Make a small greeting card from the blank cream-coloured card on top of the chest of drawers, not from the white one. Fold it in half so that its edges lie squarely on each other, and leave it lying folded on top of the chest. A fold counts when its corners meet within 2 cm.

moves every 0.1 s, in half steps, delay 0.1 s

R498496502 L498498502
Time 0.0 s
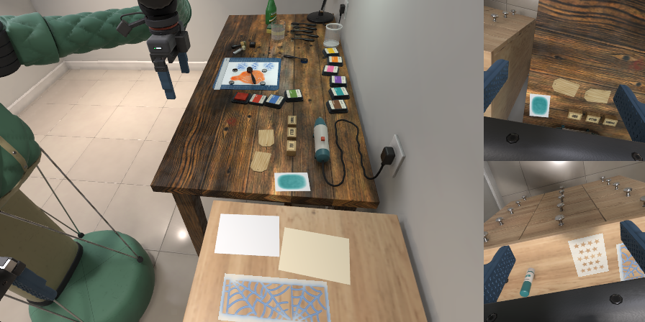C547 R430584262500600500513500599110e351582180 L452585401500600500513500599110e424583511

L509500490500494500500e508488494
L525502473500486500500e519462483
R498498502 L545504452500476500500e529440474
L559506435500468500496e538420460
L566508425498464498500e543412450
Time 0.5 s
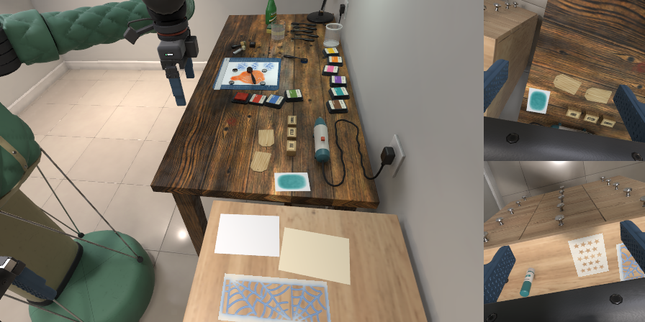C547 R430584262500600500513500599110e351582180 L459586394499600501501499600106e428575509

L570508426498464498500e543436438
L568510427498464498500e548476424
L570512426498462498497e551494415
L570514426498462498500
L570516426498462500500
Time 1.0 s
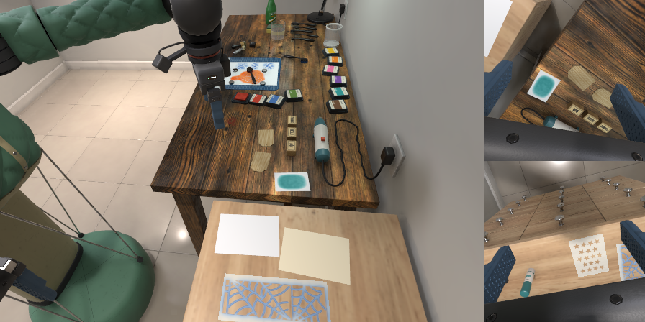C547 R430584262500600500513500599110e351582180 L478590374500600500468500595103e438562493

L568516425500464500500
L568520425500464498497
R498496504 L568522425500464498500
L568524425498462498500e533510406
L568526427498462498500e529512407
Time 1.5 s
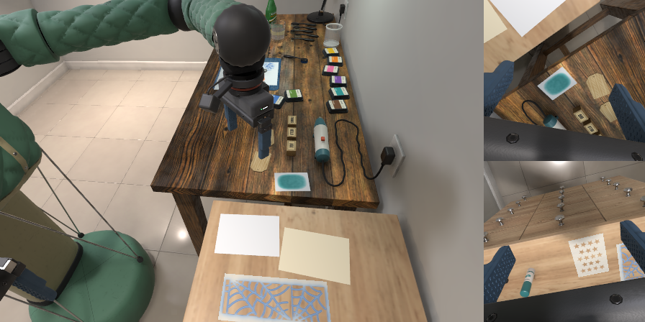C547 R430584262500600500513500599110e351582180 L496595354499600501439499579100e448563471

L568528427498462498500e527512401
L564534429500464498500
L566536429500462498500
L564542431498462498500
L562548433498462498500
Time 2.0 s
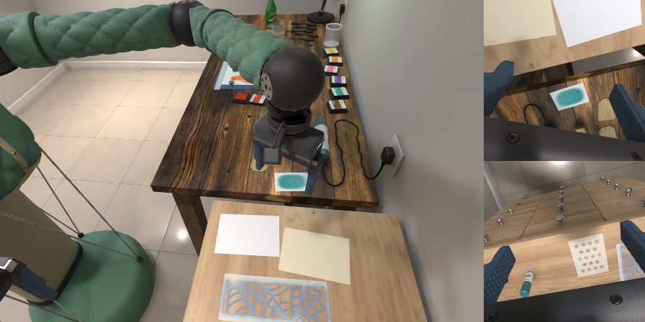C547 R430584262500600500513500599110e351582180 L514604335499600500416499554100e454565449

L557558439500462498500
L551566445500464498500e505530398
L540566456498468498500e502530414
L526554471498476498500
L513536487498484498500
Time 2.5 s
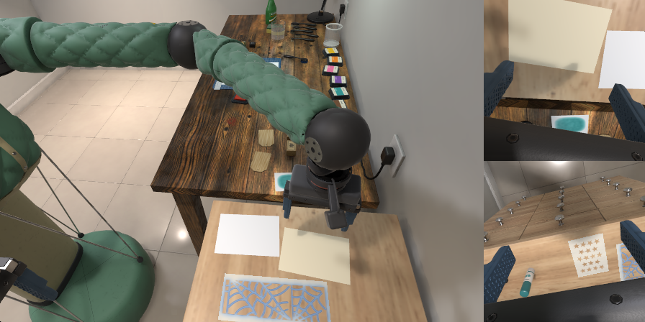C547 R430584262500600500513500599110e352581180 L527620321499600500403499526100e456570427

L502514496
L498500500
hold
hold
hold
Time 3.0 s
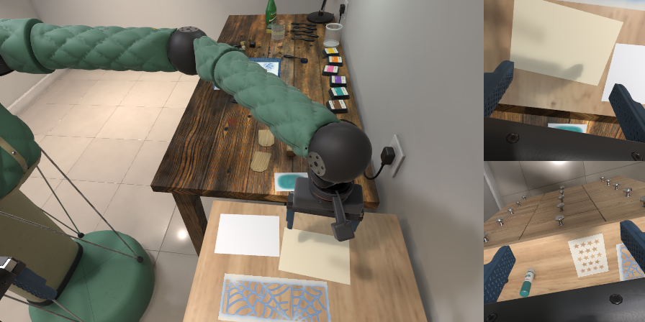C547 R430584262500600500513500599110e352581180 L528623319500600500402500522100e456573425

L498496502
L496494504
hold
R496496502 L498494504
hold
hold
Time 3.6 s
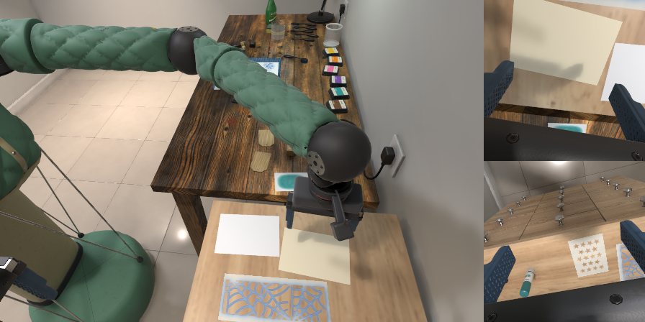C547 R430584262500600500513500599110e352581180 L528623319500600500402500522100e456573425

L502512498500500500491
L510528495
L515546491
L519556489
L519560489500502500500
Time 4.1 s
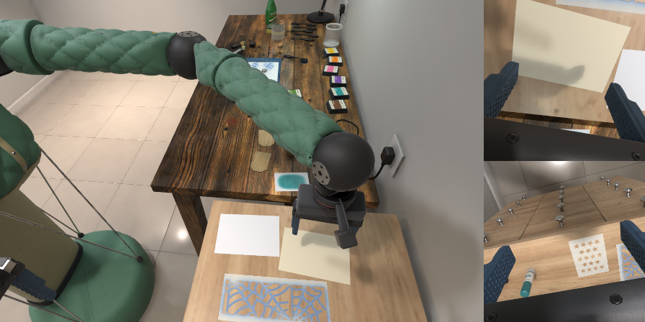C547 R430584262500600500513500599110e351581180 L530628318500600500402500522091e456576422

L517556491e493528448
R498496504 L510550495e495524452
L504534498500500498500
L500526500
L498524504
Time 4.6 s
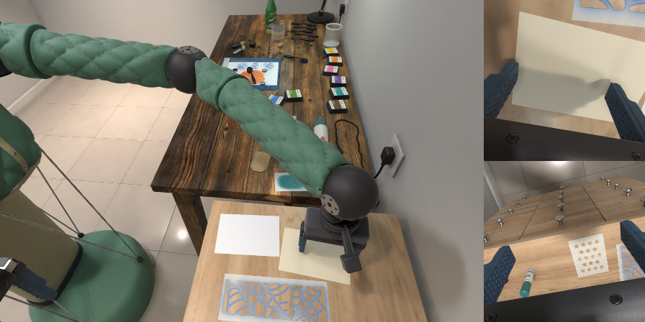C547 R430584262500600500513500599110e352582180 L534643315500600500403500523091e455582415

L498514502
L498508502500500500490
L498508502500500500490
L498508502500500500490
L498508502500500500490
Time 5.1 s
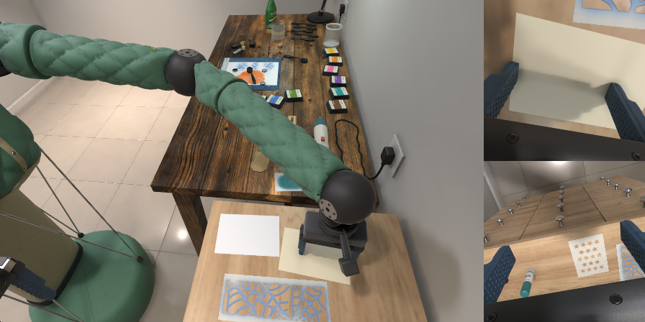C547 R430584262500600500513500599110e352582180 L534645315500600500403500523087e454583414

hold
hold
hold
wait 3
L498508504500500500492
hold
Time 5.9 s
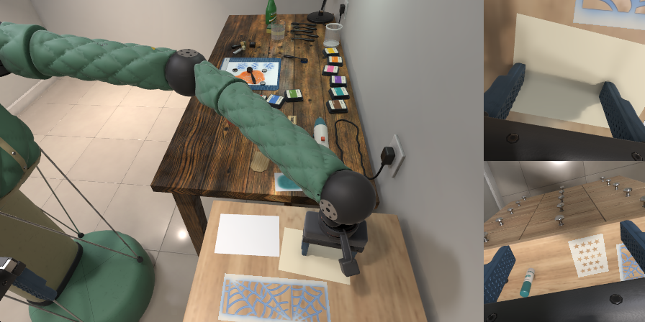C547 R430584262500600500513500599110e352582180 L535645315500600500403500523078e454583414

hold
hold
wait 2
L498508502500500500493
hold
hold
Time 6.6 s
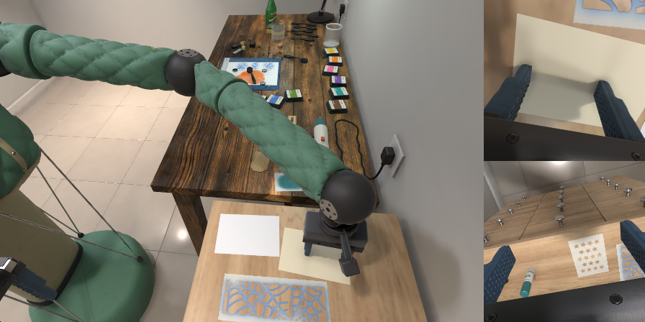C547 R430584262500600500513500599110e352582180 L535645315500600500403500523066e454583414

L496508504
hold
hold
L498508504500500500490
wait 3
L496506504
L496498504
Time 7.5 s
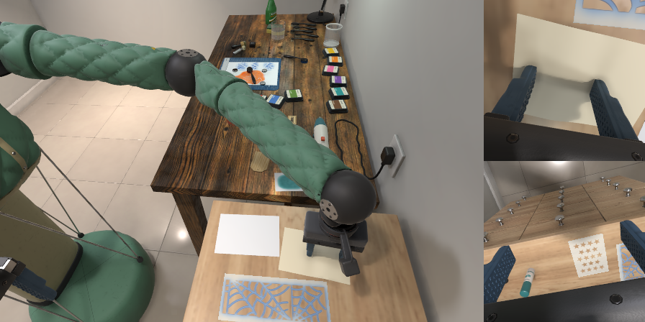C547 R430584262500600500513500599110e352582180 L535645315500600500403500523057e454583414

L496484502500500500512
L488464499
L478448497500500500540
L464446492500500500540e500482494
L457452488500500500522e500482494
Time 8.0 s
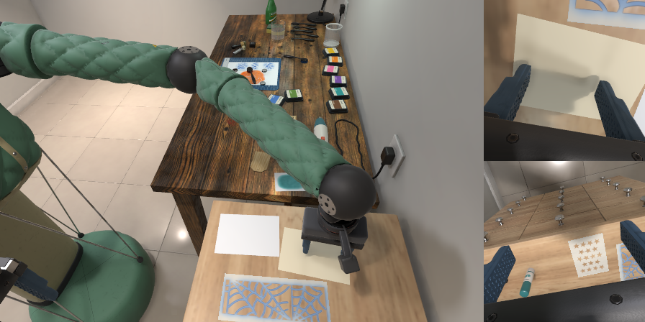C547 R430584262500600500513500599110e352582180 L533640315500600500403500523079e455581416

L468470492
L488490499
hold
hold
L508506506500500500491
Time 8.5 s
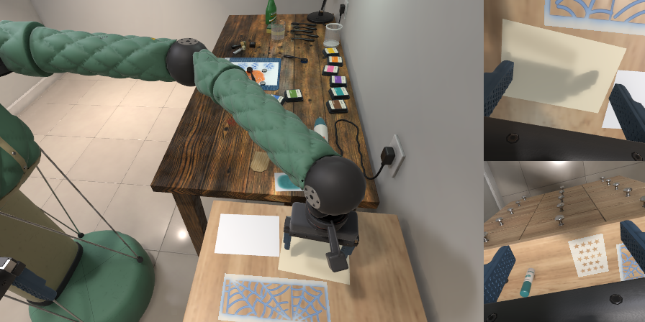C547 R430584262500600500513500599110e352581180 L527634313500600500403500523101e455578418

L519514511
L529528514
L531538512498500500500
L520538509
L510532507
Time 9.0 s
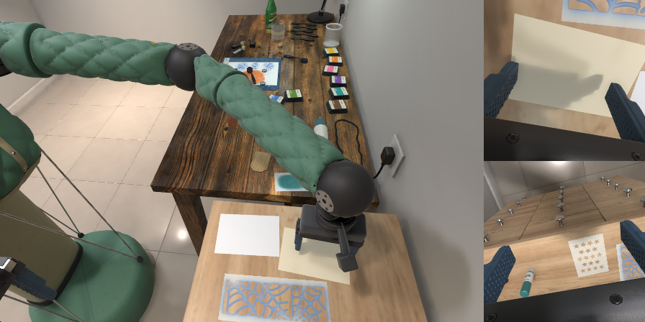C547 R430584262500600500513500599110e352581180 L533639315500600500403499523092e455581416

L502526504
L500526502
L498516502
L498516502500500500496
hold
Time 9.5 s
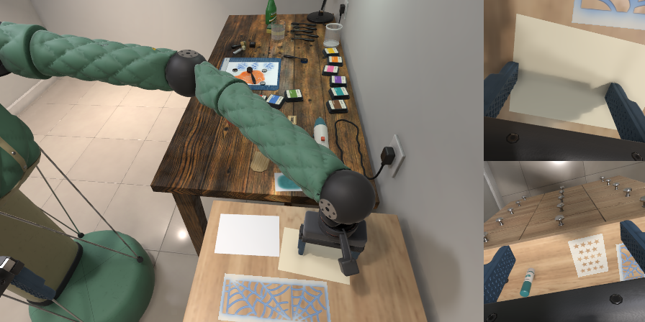C547 R430583262500600500513500599110e352581180 L534645315500600500403500523091e454584415

hold
hold
L498518504500500500494
hold
hold
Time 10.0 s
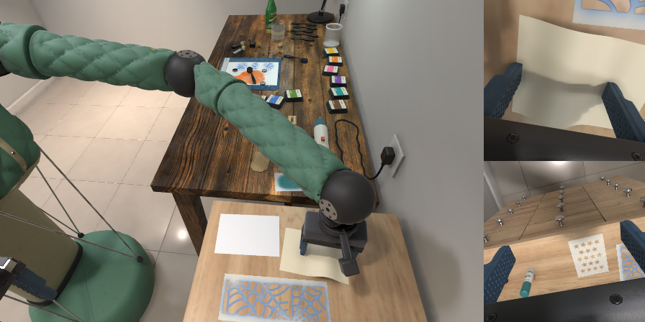C547 R430584262500600500513500599110e352582180 L534645315500600500403500523084e454584414

hold
L498518502500500500493
hold
hold
L496520504
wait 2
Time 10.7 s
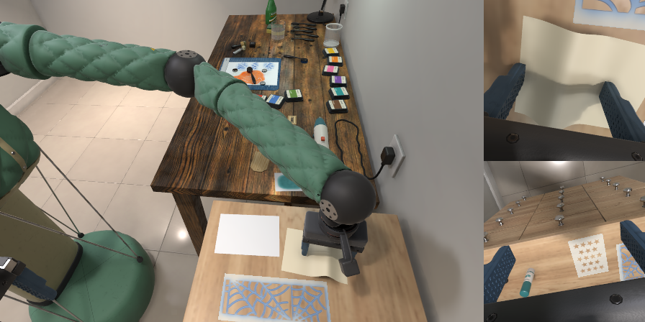C547 R430584262500600500513500599110e352582180 L535645315500600500403500523078e454584414

L496502504500500500503e499500482
L494486502500500500512
L488464499
L476446497498500500510
L462440494
L456452490
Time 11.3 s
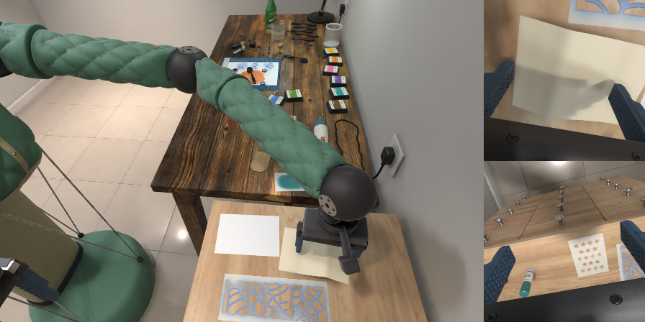C547 R431584262500600500513500599110e352582180 L533640315500600500403500523100e455581417

L470472492
hold
hold
hold
L491504510500500500489
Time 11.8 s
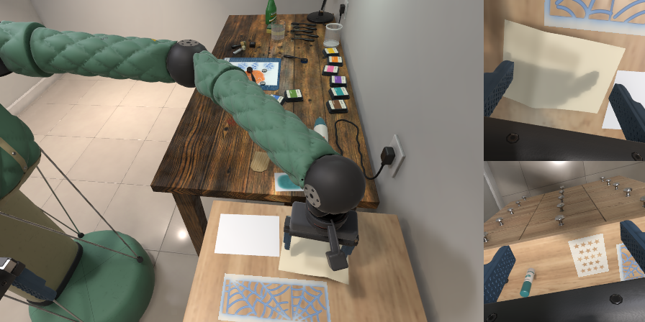C547 R430584262500600500513500599110e352582180 L527634313500600499403500523100e455579419

L485512519e500506502
L483524525500502498500e500518508
L483530523e498526508
L487534517500500500500e498524496
L493526510e499516486
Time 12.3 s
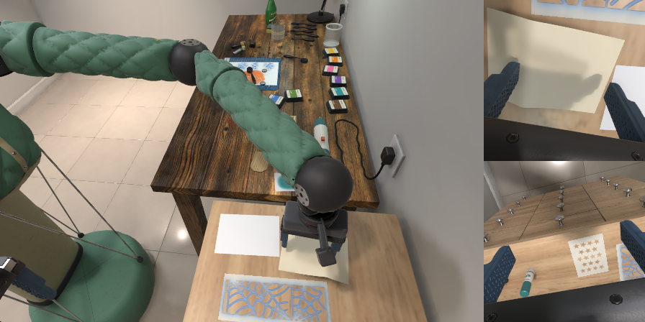C547 R430584262500600500513500599110e352582180 L524639317501600500403501524089e455581425

L496520502e497518480
L498518502
L498520502
L498520504
L498516502
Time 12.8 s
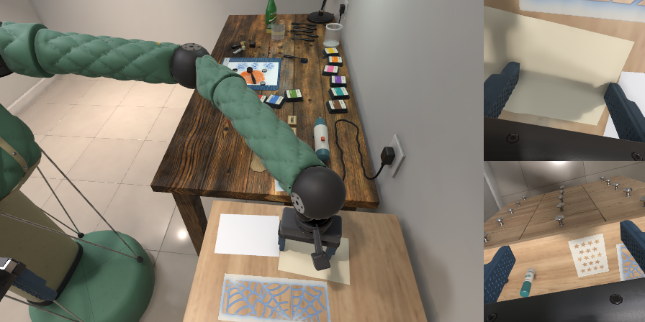C547 R430584262500600500513500599110e352582180 L524645318500600500403500523089e455584425

L498516502500500500497
hold
L498518504500500500497
hold
L498518504500500500493
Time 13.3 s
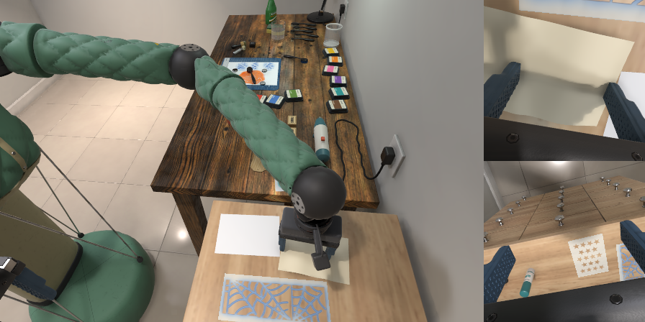C547 R430584262500600500513500599110e352582180 L524645318500600500403500523088e455585425

hold
hold
hold
hold
hold
L496518504500500500493
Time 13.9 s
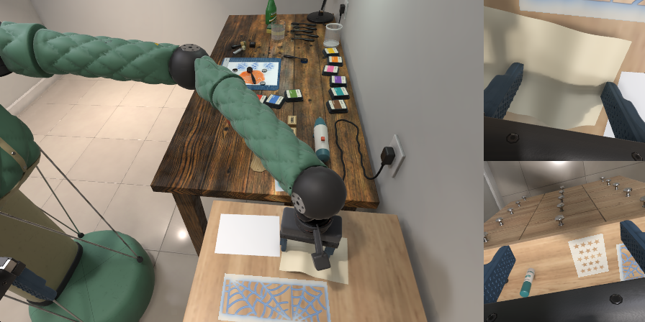C547 R430584262500600500513500599110e352582180 L524645318500600500403500523082e455585425

hold
L498520502
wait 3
L496502504500500500503
L498486502500500500512
L504464496
